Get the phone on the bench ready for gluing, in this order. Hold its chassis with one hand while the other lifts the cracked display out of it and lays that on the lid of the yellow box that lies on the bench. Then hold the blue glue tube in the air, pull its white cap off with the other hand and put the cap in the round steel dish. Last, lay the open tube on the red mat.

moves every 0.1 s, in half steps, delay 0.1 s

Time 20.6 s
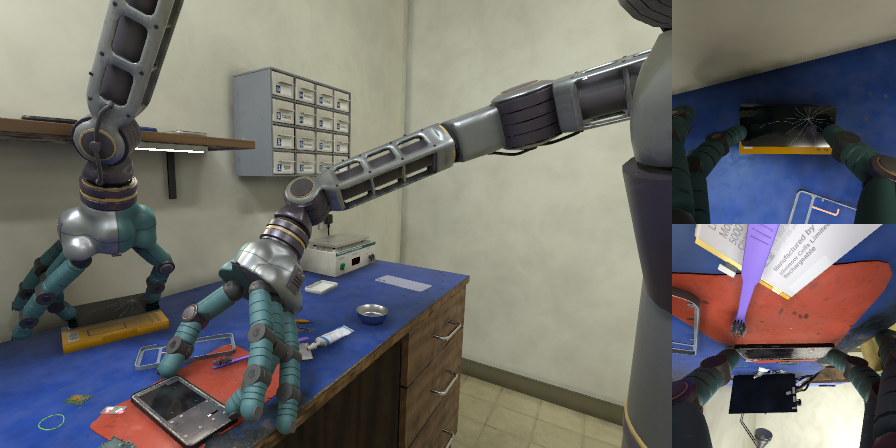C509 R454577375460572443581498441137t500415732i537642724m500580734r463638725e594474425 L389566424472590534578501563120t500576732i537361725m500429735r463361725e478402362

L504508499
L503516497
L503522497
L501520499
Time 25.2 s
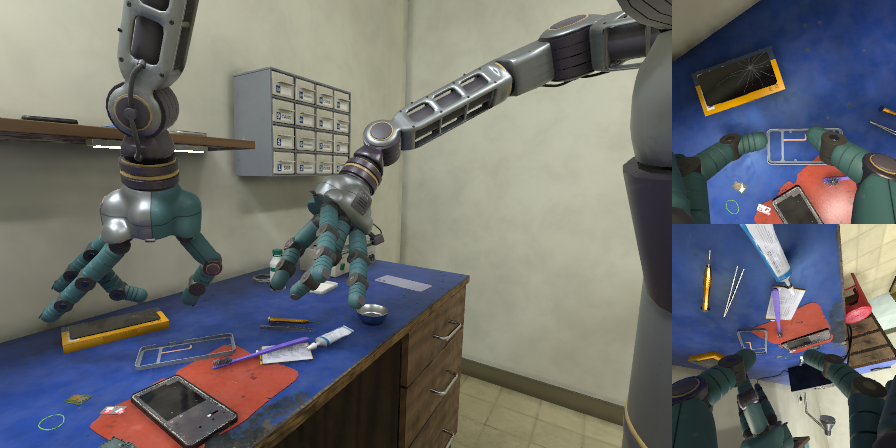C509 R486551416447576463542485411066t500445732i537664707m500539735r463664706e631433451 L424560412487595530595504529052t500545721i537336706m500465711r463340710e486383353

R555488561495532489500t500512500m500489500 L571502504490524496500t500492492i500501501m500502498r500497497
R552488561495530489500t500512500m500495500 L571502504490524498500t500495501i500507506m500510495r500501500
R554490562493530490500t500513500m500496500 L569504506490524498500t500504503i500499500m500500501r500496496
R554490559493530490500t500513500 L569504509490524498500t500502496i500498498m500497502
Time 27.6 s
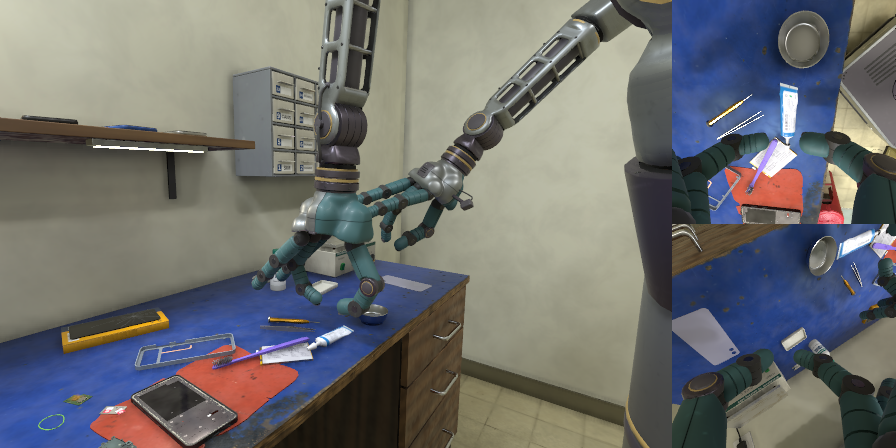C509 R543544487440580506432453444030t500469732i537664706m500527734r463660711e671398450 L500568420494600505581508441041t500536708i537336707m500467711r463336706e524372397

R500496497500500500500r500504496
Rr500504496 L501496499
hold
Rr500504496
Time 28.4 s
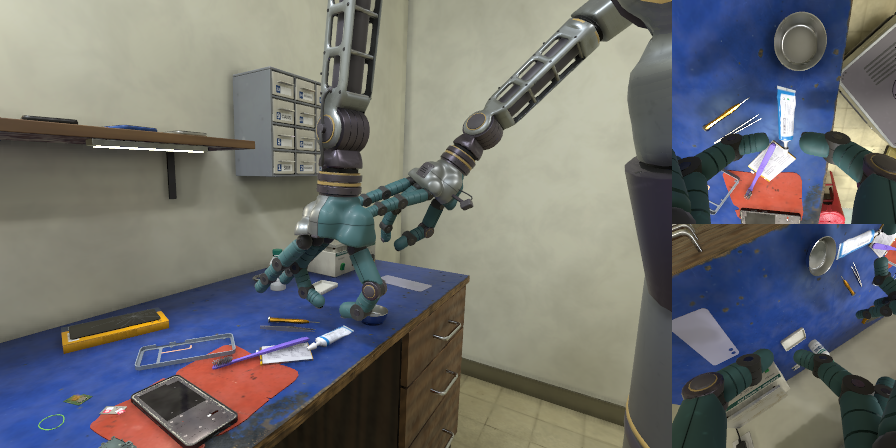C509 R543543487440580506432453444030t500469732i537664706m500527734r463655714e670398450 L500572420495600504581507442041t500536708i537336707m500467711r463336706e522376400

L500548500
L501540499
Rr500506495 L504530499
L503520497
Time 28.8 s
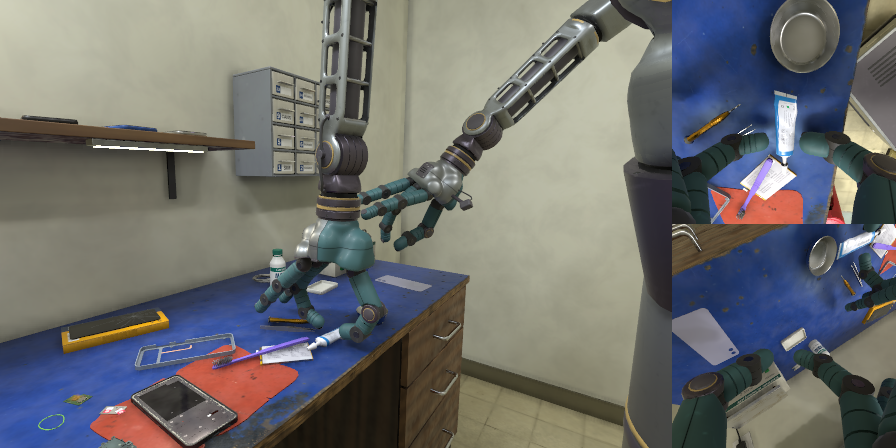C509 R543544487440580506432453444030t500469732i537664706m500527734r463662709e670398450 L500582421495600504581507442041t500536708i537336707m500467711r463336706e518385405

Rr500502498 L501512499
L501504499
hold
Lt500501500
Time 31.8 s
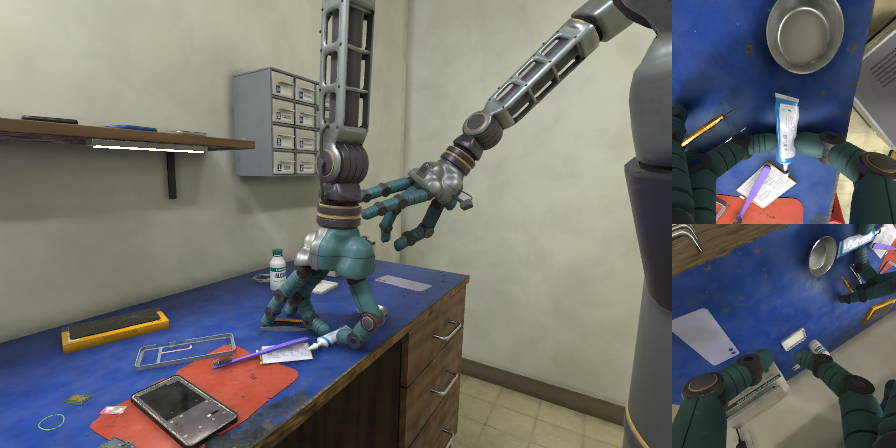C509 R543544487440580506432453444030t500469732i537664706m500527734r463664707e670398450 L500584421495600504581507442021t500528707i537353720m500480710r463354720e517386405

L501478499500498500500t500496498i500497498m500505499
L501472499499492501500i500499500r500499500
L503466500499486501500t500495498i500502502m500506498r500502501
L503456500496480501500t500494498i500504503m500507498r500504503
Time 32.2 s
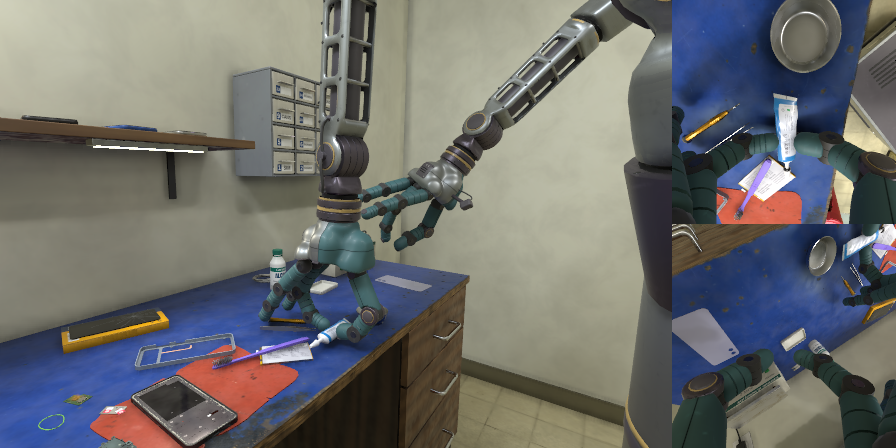C509 R543543487440580506432453444030t500469732i537664706m500527734r463664707e670398450 L500579421494600504583507445020t500528708i537350718m500481710r463350718e521382404

R503496497 L503448500494474500500t500493497m500507497r500504502
R503494489497504503500 L500446503493468501500i500503502m500508497r500504502
R502494479493508504500 L500452506493464501500t500492496i500503502m500509496r500504503
R501496469489512505500 L500462511493464501500i500504502m500510496r500504502
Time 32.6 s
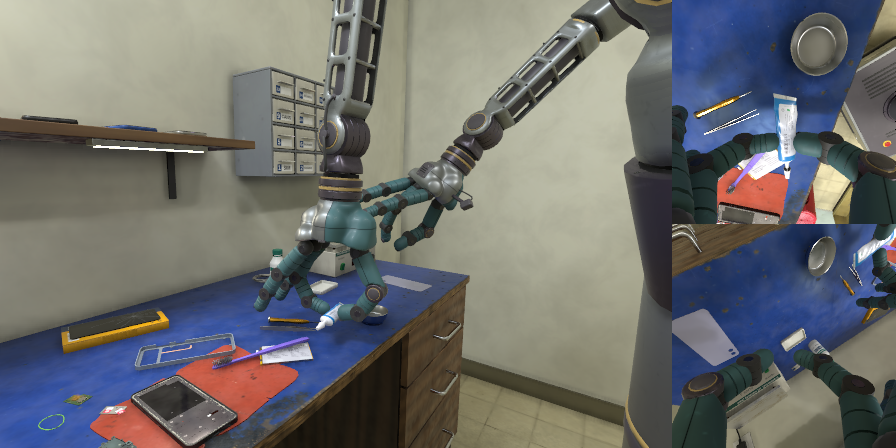C509 R543543485439579505431451446030t500469732i537664706m500527734r463664707e672398450 L500569421494600499593506464018t500528708i537354721m500481710r463356722e531374404

R499496462487514507500 L500472514493464501500t500491496i500504502r500504503
R500494453486516511500 L500480517493466501500t500491495i500505503m500511496r500504502
R500494448484518512500 L498484518493466501500i500505503r500504502
R500494445483520514500 L498486518493466501500t500490494i500505503m500512495r500504502e533516532
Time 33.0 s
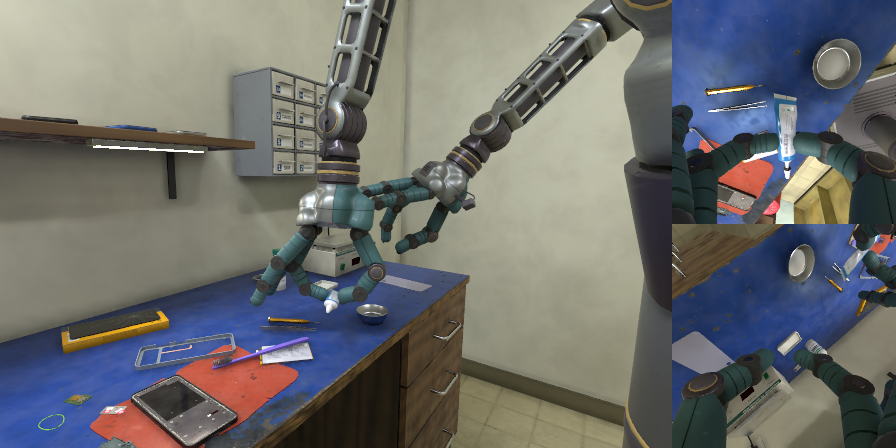C509 R542543477435576505429442460030t500469732i537664706m500527734r463664707e675398450 L500564424495600493599504491017t500527709i537360724m500482710r463361725e541374409

R498494443483518517500 L498484518494466500500i500505503r500504502e529516528
R498496443484518518500 L497486517494466500500t500489494i500505502m500513494r500504503e526516527
R500496445487516518500 L498486518496466498500i500505502r500505503e522518526
R500496445487516518500 L498486516496464498500t500488493i500504502m500514494r500505503e518518524
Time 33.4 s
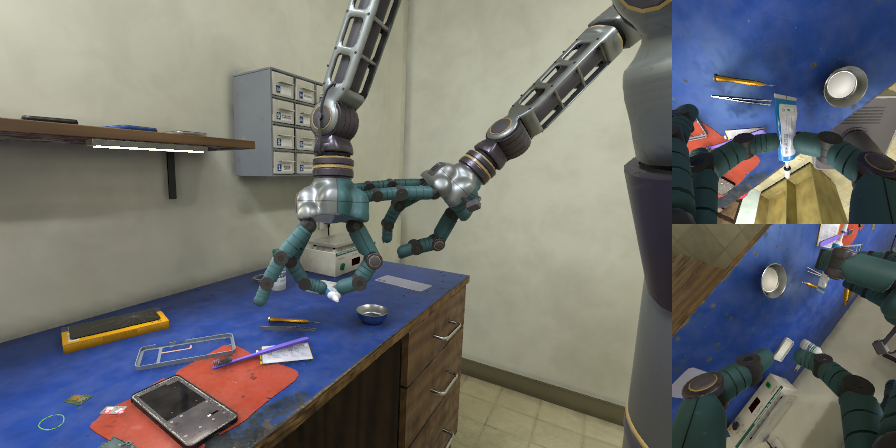C509 R541542465428569507431431479030t500469732i537664706m500527734r463664707e684405453 L499562428499599488598503518017t500527709i537367728m500482710r463366727e546376414

R500496445488516520500e560578525 L497486514496464498500i500504502m500514493r500505502e514518520
R498496443490516521500 L497486517496466498500i500504502m500515493r500504502
R498496441491516522500 L497486517496466498500t500487492i500504502r500504502
R497494442491516522500 L498484516496466498500i500504502r500504502
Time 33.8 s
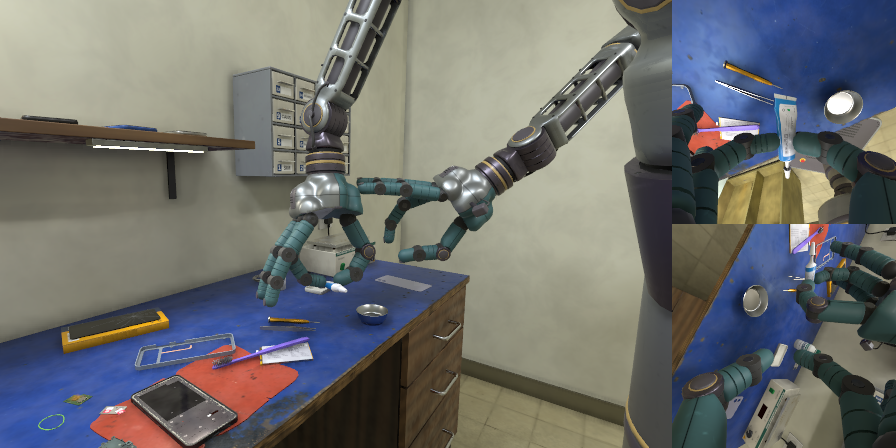C509 R540542454421560512439421494030t500469732i537664706m500527734r463664707e694419457 L498559432504599485590503544017t500527709i537371730m500482710r463372730e548379417

R498496441494514522500 L497486514497466497500
R498498443497514523500 L497486517499466496500
R497498442498516524500 L497486514497464494500
R497498442498516524500e527640508 L497486514499464496500
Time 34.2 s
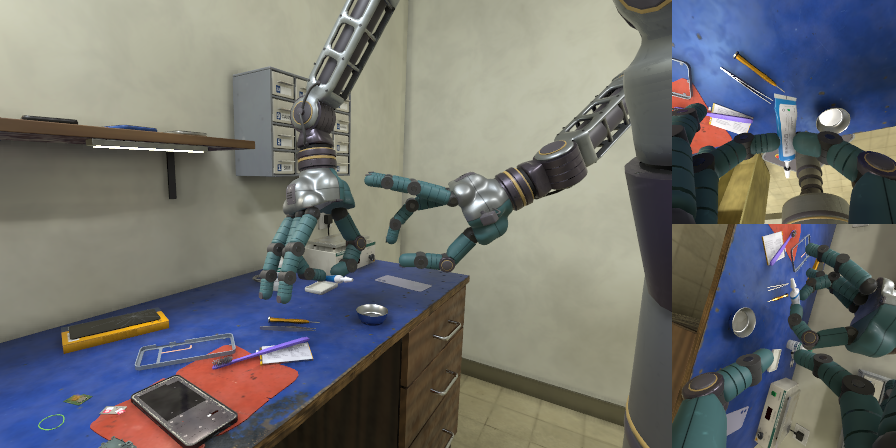C509 R540541443415548520452412504030t500469732i537664706m500527734r463664707e700441460 L498557435511598484575502566017t500527709i537374732m500482710r463375732e548382419

R497496442500514523500e520646498 L497486514499466496500
R493498446501514521500e506638494 L498486516499468496500
R485500453502514520500 L497488514499470496500
R468508470502512517500 L497490508499472496500
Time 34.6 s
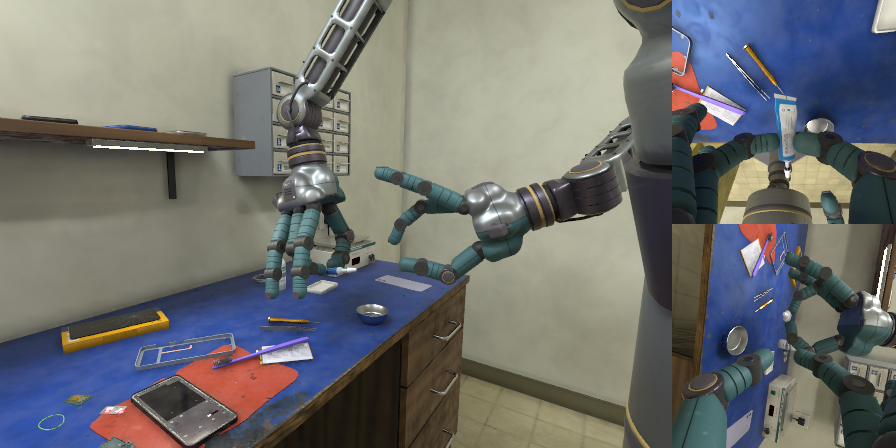C509 R538541432411535530466406510030t500469732i537664706m500527734r463664707e700468460 L497554439519597486555501584017t500527709i537374732m500482710r463375732e546384421

R452512485503508514500 L498488510500476497500
R446514502 L500490508500480497500
R452512510e462524498 L501490507500482497500
R460508513e472510499 L500492503501490499500
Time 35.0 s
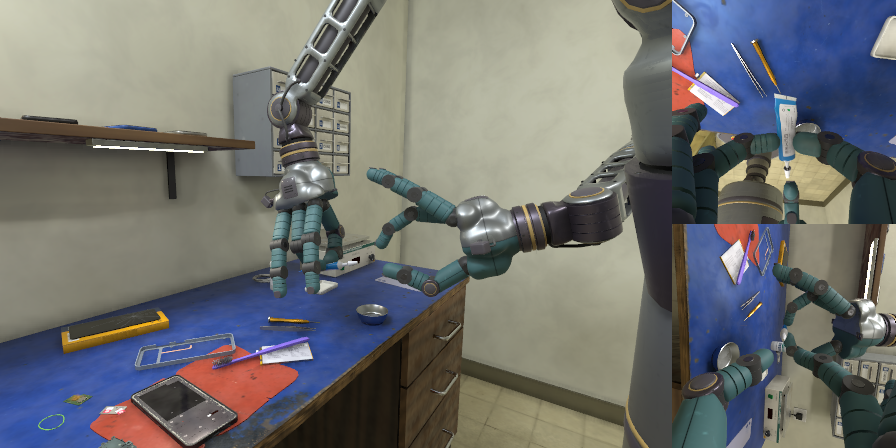C509 R528543430411527536475404510030t500469732i537664706m500527734r463664707e690481459 L497553441523597489539501592017t500527709i537374732m500482710r463375732e545385421

R470506509
R486502505 Lt500487491i500501501m500514494r500501500
R496498501
L503496500
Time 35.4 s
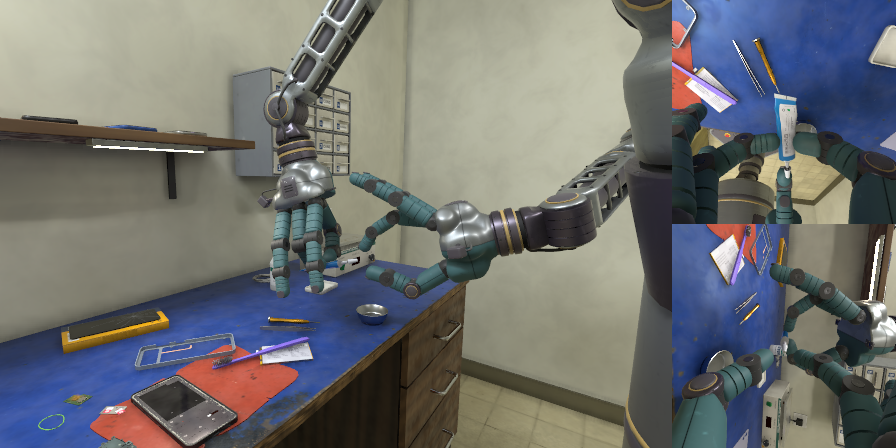C509 R522545432410527535475404510030t500469732i537664706m500527734r463664707e687482459 L496553442524597490536500593017t500527709i537375732m500482710r463376732e544385420

hold
hold
L503496497
R496498501
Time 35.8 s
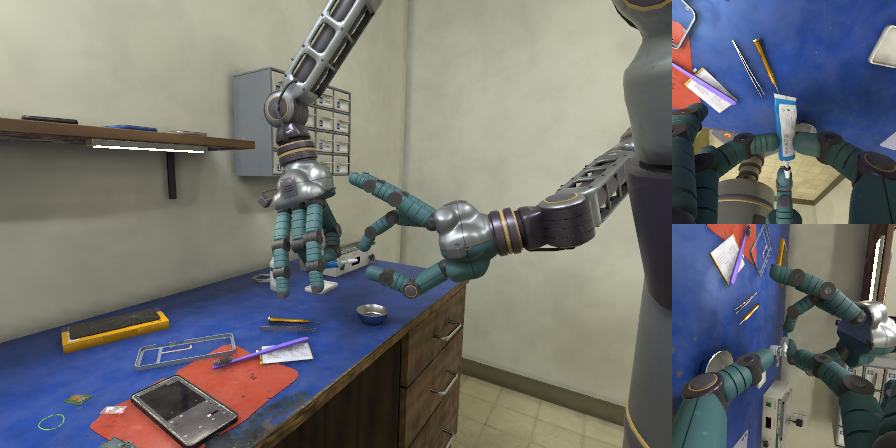C509 R522545432410528535474404510030t500469732i537664706m500527734r463664707e687482459 L496553442524597490537500593017t500527709i537375733m500482710r463376732e544385420

R486500508
R476502512
R470504515
R471504514 L501496499
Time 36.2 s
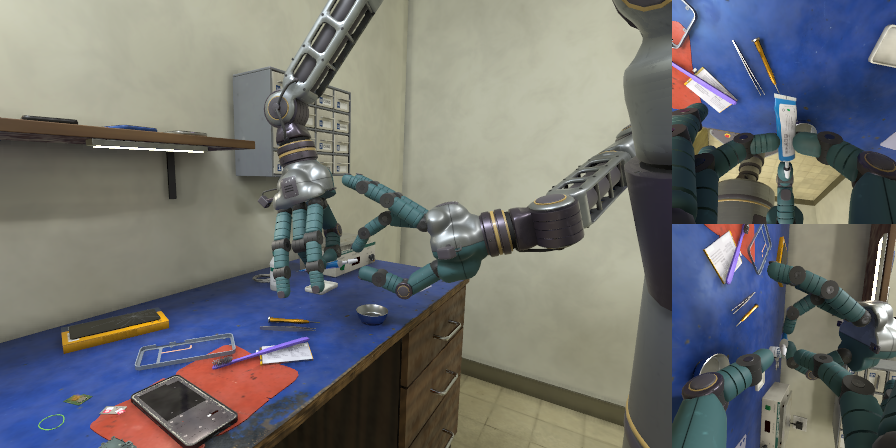C509 R517546435410528535474404510030t500469732i537664706m500527734r463664707e683482459 L497553442524597490537500593017t500527709i537375733m500482710r463376732e544385420

R476502509
R481500507
R487500504
R491498503e493506498 Lt500487491m500513495
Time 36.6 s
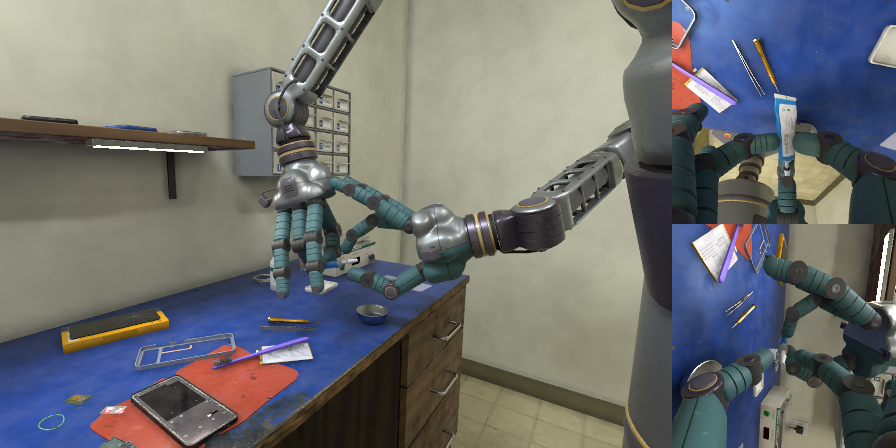C509 R512547437410528535474404510030t500469732i537664706m500527734r463664707e679482459 L496553442524597490537500593017t500527709i537375733m500482710r463376732e544385420

Re499506499
hold
hold
R509498495
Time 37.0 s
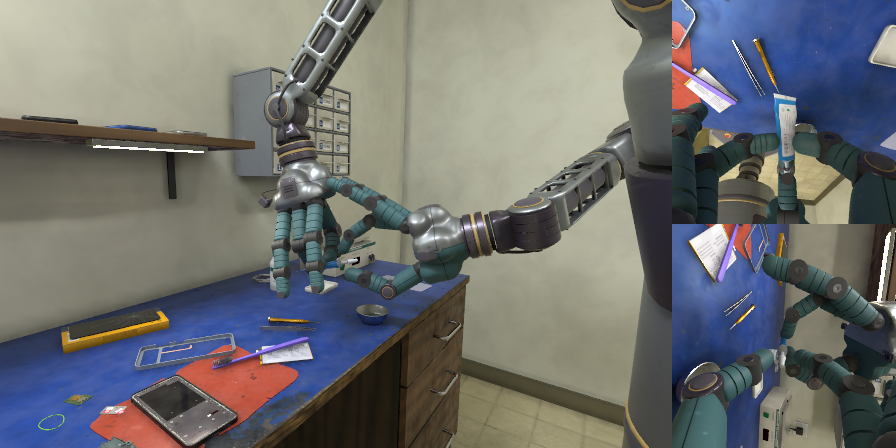C509 R512547437410528535474404510030t500469732i537664706m500527734r463664707e679482459 L496553442524597490537500593017t500527708i537375733m500482710r463376732e544385420

R513498493
R511496495
hold
hold
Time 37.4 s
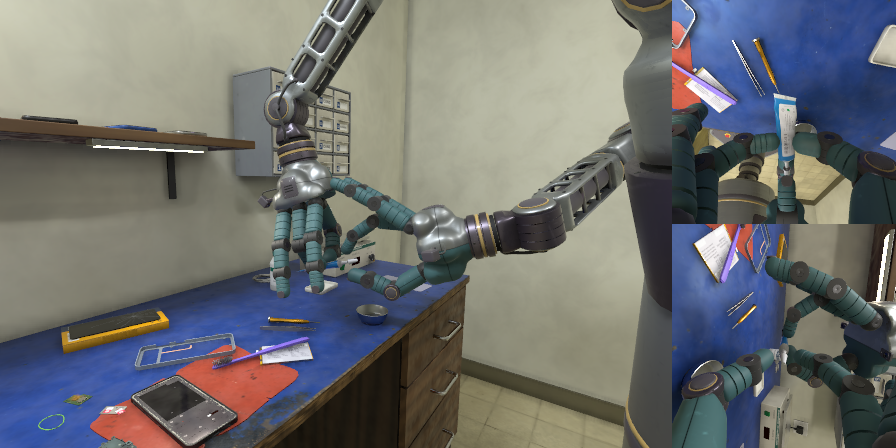C509 R513547437410528535474404510030t500469732i537664706m500527734r463664707e680482459 L496553442524597490537500593017t500527708i537375733m500482710r463376732e544385420

hold
Rt500505500m500495500
hold
Rm500495500
Rt500505500m500495500
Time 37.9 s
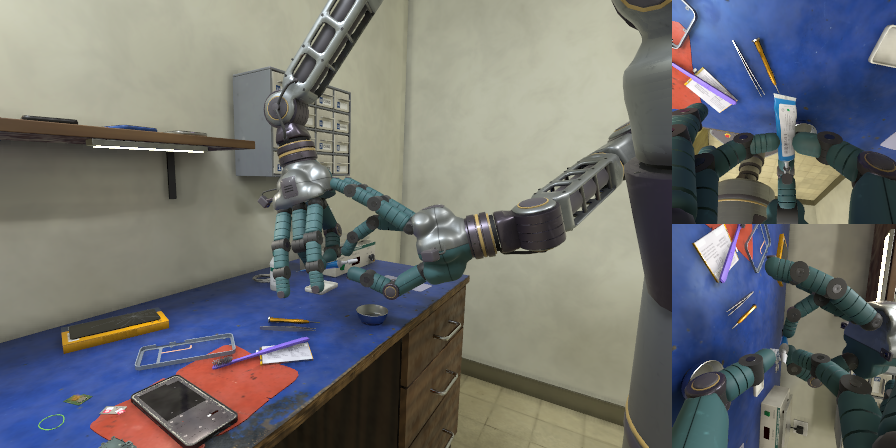C509 R513547437410528535474404510021t500473732i537664706m500523734r463664707e680482459 L496553442524597490537500593017t500527708i537375733m500482711r463376732e544385420

Rm500495500
Rt500504500m500495500
Rt500504500m500495500
Rt500504500m500495500
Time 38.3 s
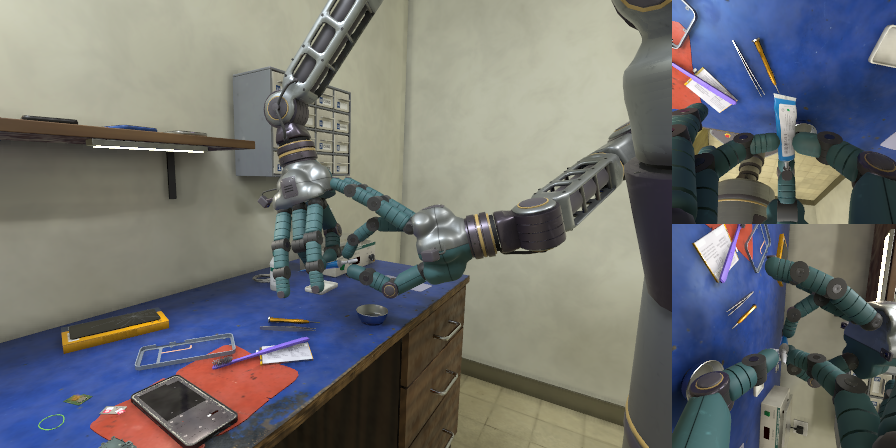C509 R513547437410528535474404510011t500478732i537664706m500517735r463664707e680482459 L496553442524597490537500593017t500527708i537375733m500482711r463376732e544385420

Rt500504500m500495500
Rt500499500m500499499
Rt500510496i500496504m500483492r500496504
Rt500521490i500491508m500467483r500491507
Rt500530485i500490508m500456475r500490508
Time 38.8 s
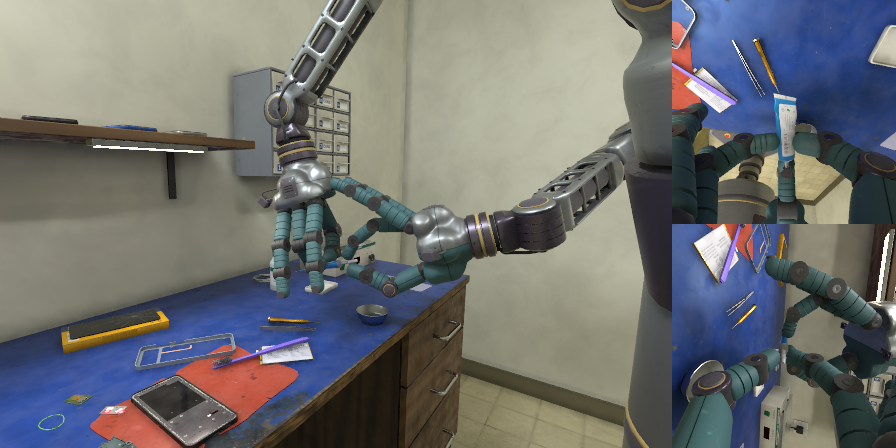C509 R513547437410527535474404510005t500481731i537662708m500514734r463662709e680482459 L497553442524597490537500593017t500527708i537375733m500482711r463376732e544385420

Rt500528486i500490508m500458476r500490508
Ri500490508m500458476r500490507
Ri500490507r500490507
Ri500489507r500489507
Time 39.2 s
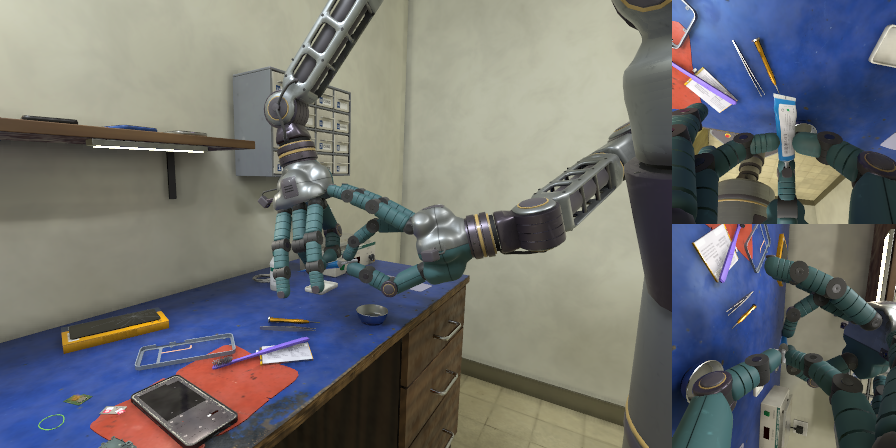C509 R513547437410527535474404510003t500482731i537649719m500513733r463648719e680482459 L496553442524597490537500593017t500526708i537375733m500482711r463376732e544385420

Ri500489507r500489507
Ri500489506r500489506
Ri500490505r500489506
Ri500493504r500491505
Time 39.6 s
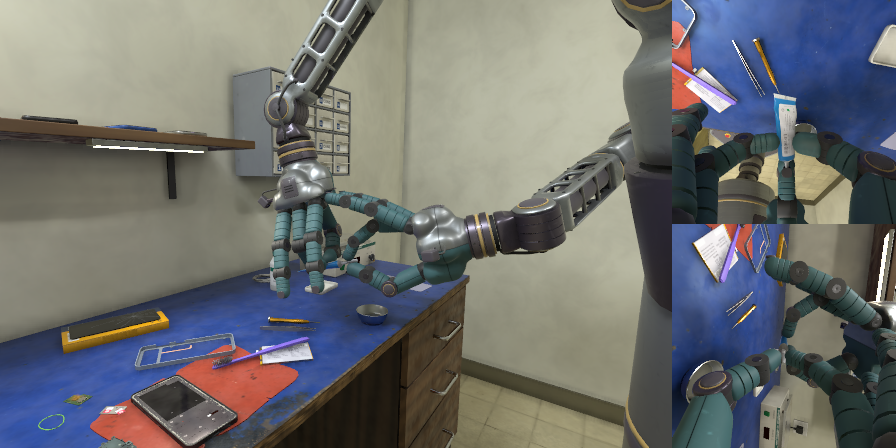C509 R513547437410527535475404510003t500482731i537635728m500513733r463635727e680483459 L497553442524597490537500593017t500527708i537375733m500482711r463376732e544385420

Ri500493503r500492504
hold
hold
R507494496i500498501r500498500
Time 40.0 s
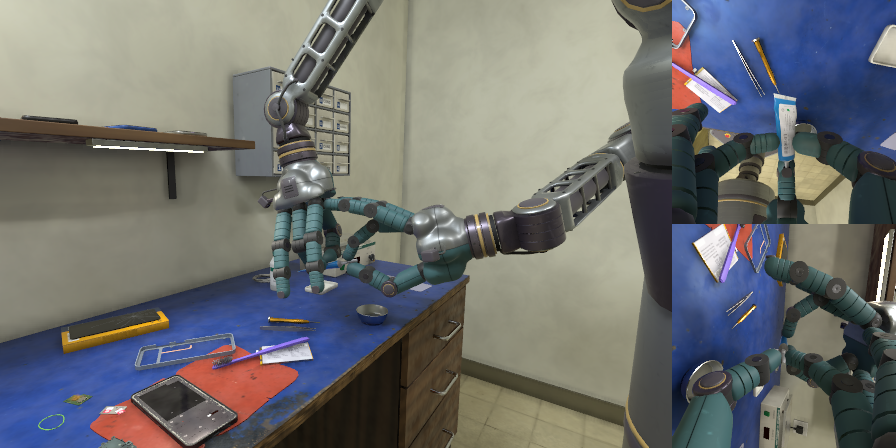C509 R513547437410527535475404510003t500482731i537626731m500513733r463626732e680483459 L497553442524597490537500593017t500527708i537375733m500482711r463376732e544385420

R511494495
hold
Lt500486490m500513495
hold
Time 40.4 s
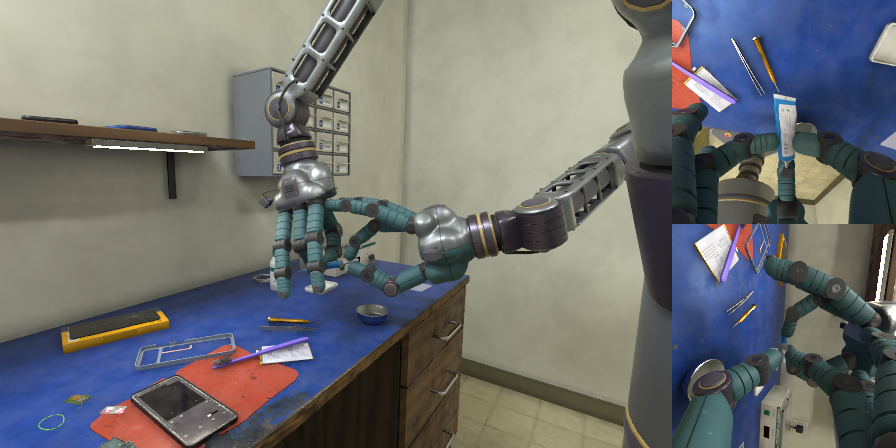C509 R514547436410527535475404510002t500482731i537625732m500513733r463624732e681482459 L497553441524597490537500593017t500526708i537375733m500482711r463376732e544385420

hold
R510494496
R511494495
R511494495
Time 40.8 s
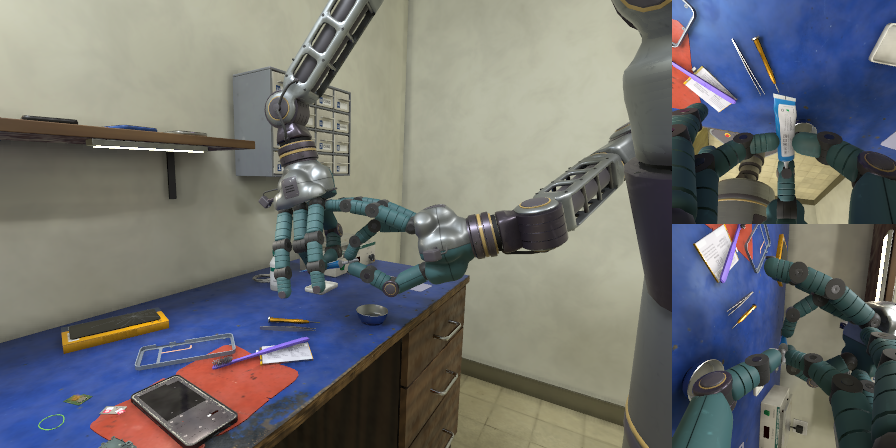C509 R514547436410527535475404510002t500482730i537625732m500513733r463624732e681482459 L497553442524597490537500593017t500526708i537375733m500481711r463376732e544385420

hold
hold
hold
Lt500490493i500501500m500510497r500501500
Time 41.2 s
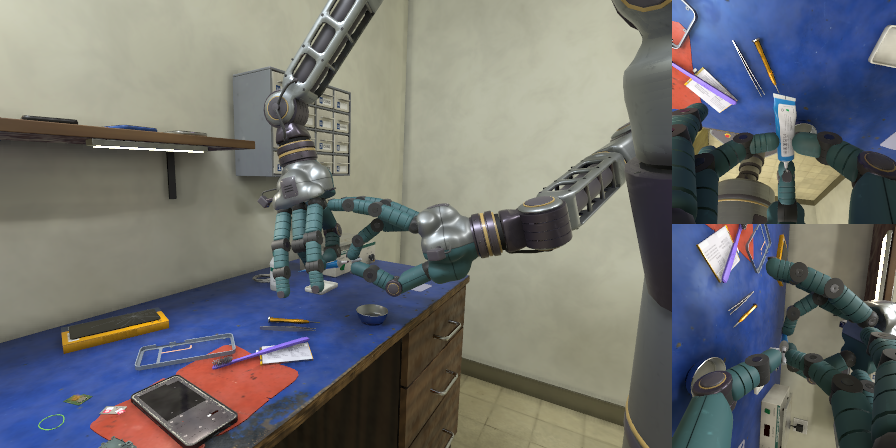C509 R515546436410528535474404510002t500482730i537625732m500513733r463624732e682482459 L496553442524597490537500593017t500526708i537375733m500481711r463376732e544385420

Lt500492494m500508497
Lt500494496m500507497
Lt500495497m500506497
Lt500496498r500499500
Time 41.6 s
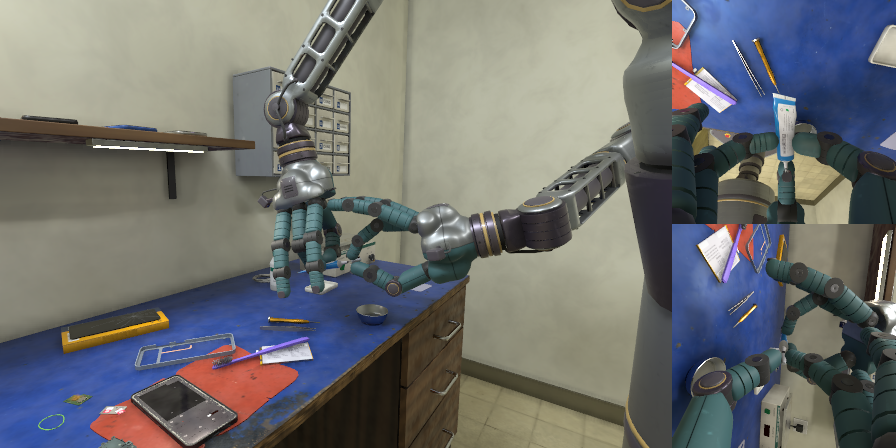C509 R515546436410528535474404510002t500482730i537625732m500513733r463624732e682482459 L496553442524597490537500593018t500526707i537376733m500480712r463377732e544385420

Lm500506497
R506496497 Lt500497498i500497499m500505497r500497499
R523490489 Li500494497r500495498
R540486484500500497500e525490501 L502496496i500492496r500493497
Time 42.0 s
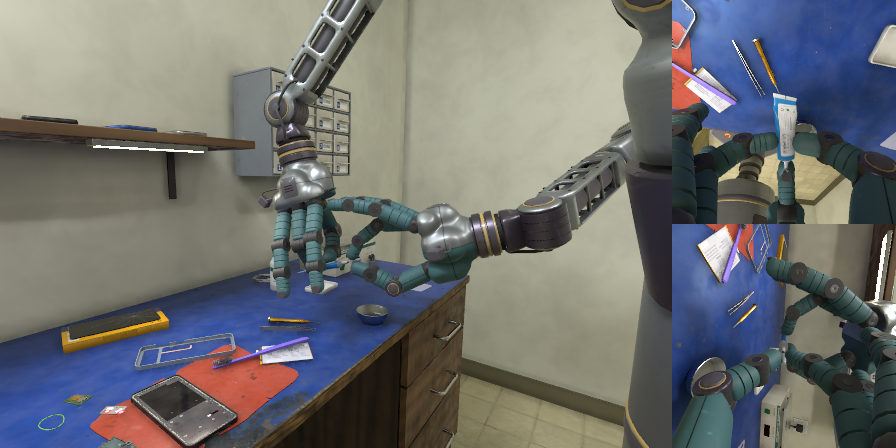C509 R516546436410528535474404510002t500482730i537625732m500513733r463624732e683481459 L496553442524597490537500593018t500527708i537375732m500480712r463375732e544385420

R540492490496502487500 L492494483501504501500t500497498i500492496m500504498r500492496
R528500498491500476500 L478494466500510503500i500493496r500493496
R513506505487500469500 L463496447501516504500i500494497r500494497
R504510510487500466500 L455498433500520506500i500495497r500495497
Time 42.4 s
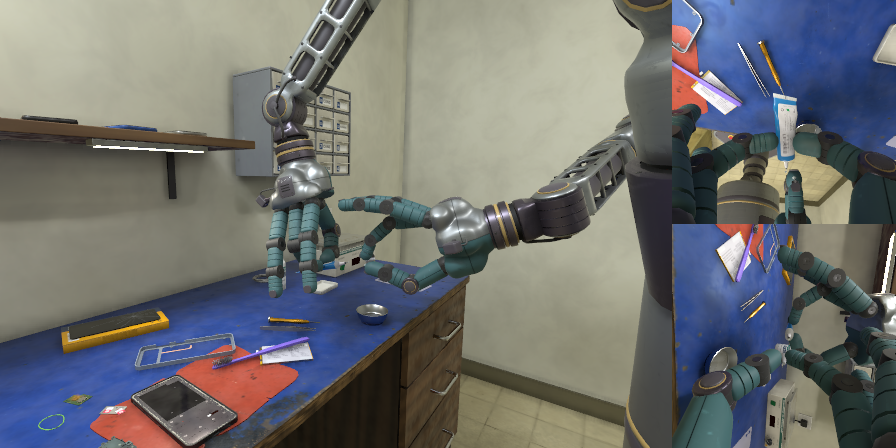C509 R523546434414539533464408514002t500482730i537625732m500513733r463624732e682466462 L493553437522597489541501591019t500527708i537365727m500480712r463366727e542383418

R500512511487500463500 L448496420500524506500
R501510513487500460500e427358496 L444494412500526508500i500497498r500497498
R500508511485500461500e424358484 L443498408500528508500r500497499
R501510510487500463500 L445502408500528508500i500498499
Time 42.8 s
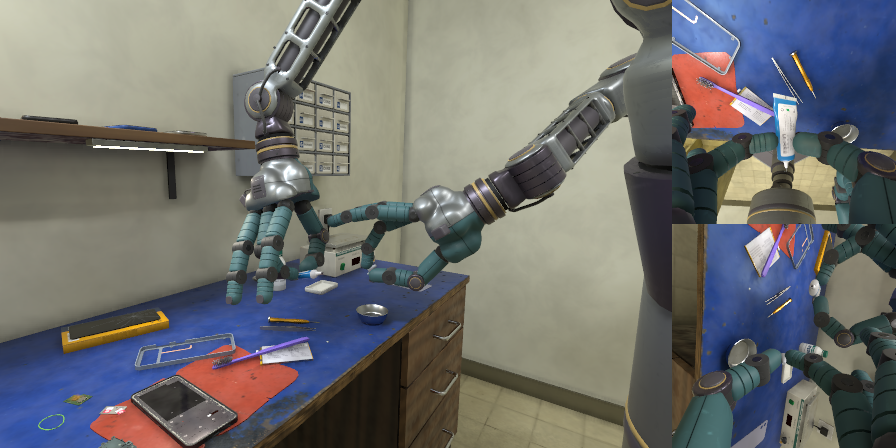C509 R523551437428563528441422523002t500482730i537625732m500513733r463624732e668438461 L481553420515598487558502582019t500527708i537361725m500480712r463361725e535380412

R501512513487500463500 L450508407501532510500i500498499r500499499
R501510513487500463500 L457512409501534510500
R500506511487500466500 L471518420501530510500
R501506510488500470500e415412446 L482520435503526509500
